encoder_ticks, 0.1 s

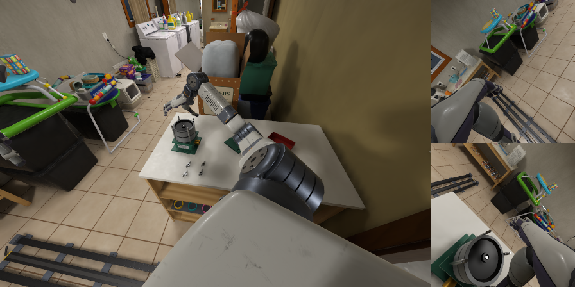R joints 30 50 5 83 60 -84 -38, 576 -515 217, 7 -14 -99, 88 47 0, 96, tips 16 -36 106, 21 129 107, 4 130 108, -13 127 107, -31 122 87. L joints 93 12 -67 83 55 -98 61, 625 -5 405, 0 0 -100, -100 0 0, 96, tips 15 12 123, 21 -106 124, 4 -106 125, -13 -107 122, -28 -104 102. Torso joints 787. Base. Head -58 46. Camera 92 -69 660, 37 -60 -72, -85 -52 0
2390,2614,2107,2991,2732,1090,1620,96,16,-36,106,21,129,107,4,130,108,-13,127,107,-31,122,87,3106,2190,1281,2988,2675,935,2742,96,15,12,123,21,-106,124,4,-106,125,-13,-107,122,-28,-104,102,787,0,0,2048,1383,2568

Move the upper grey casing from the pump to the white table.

2370,2606,2111,2986,2728,1110,1610,96,15,-31,111,21,124,112,4,125,113,-12,124,111,-29,120,89,3106,2189,1281,2988,2674,935,2742,96,15,12,123,21,-106,124,4,-106,125,-13,-107,122,-28,-104,102,787,0,0,2048,1383,2568
